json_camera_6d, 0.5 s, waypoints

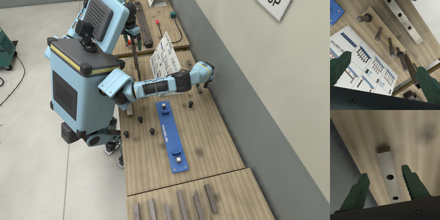R 270 -182 1367, 0 39 92, -98 18 -7, 56. L -198 -407 1145, 0 57 82, -75 -55 38, 110. Base. Camera 1088, 0 -57 -82
{"right": {"position": [0.270, -0.182, 1.367], "rotation": [0.194, 0.905, -0.378, -0.981, 0.180, -0.072], "gripper": 0.056}, "left": {"position": [-0.198, -0.407, 1.145], "rotation": [-0.665, 0.613, -0.427, -0.747, -0.547, 0.378], "gripper": 0.110}, "base": [0.000, 0.000, 0.000]}

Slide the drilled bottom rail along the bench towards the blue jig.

{"right": {"position": [0.269, -0.155, 1.413], "rotation": [0.192, 0.906, -0.378, -0.981, 0.179, -0.070], "gripper": 0.056}, "left": {"position": [-0.198, -0.407, 1.146], "rotation": [-0.665, 0.613, -0.427, -0.747, -0.547, 0.378], "gripper": 0.110}, "base": [0.000, 0.000, 0.000]}
